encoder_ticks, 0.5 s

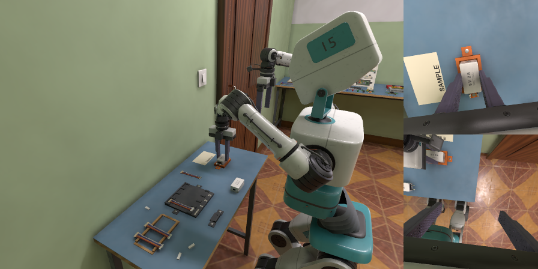R joints 150 43 -110 104 -44 102 -121, 340 -197 271, 0 0 -100, 0 -100 0, 128. L joints 123 -4 -130 76 -40 65 147, 473 -26 36, -3 -3 -100, -100 -4 3, 37. Torso joints 224. Base. Camera 27 874 635, 49 -76 -42, -85 -53 -1
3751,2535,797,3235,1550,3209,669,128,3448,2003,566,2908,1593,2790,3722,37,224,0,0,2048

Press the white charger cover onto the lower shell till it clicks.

3750,2535,796,3236,1550,3208,669,128,3448,2003,566,2908,1593,2790,3722,52,224,0,0,2048
